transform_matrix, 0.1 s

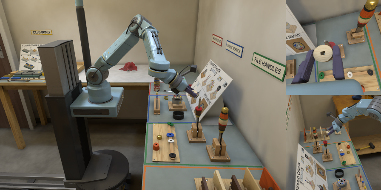R 588 -360 246, 79 0 -61, 0 -100 0, 38. Base. Camera 419 -1148 592, -6 91 -41, 100 6 -2
matrix: 0.611 -0.004 0.791 0.588 -0.002 -1.000 -0.003 -0.360 0.791 0.000 -0.611 0.246; gripper: 0.038
base: 0.000 0.000 0.000

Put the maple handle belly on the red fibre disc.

matrix: 0.605 0.005 0.796 0.602 0.007 -1.000 0.001 -0.360 0.796 0.005 -0.605 0.246; gripper: 0.032
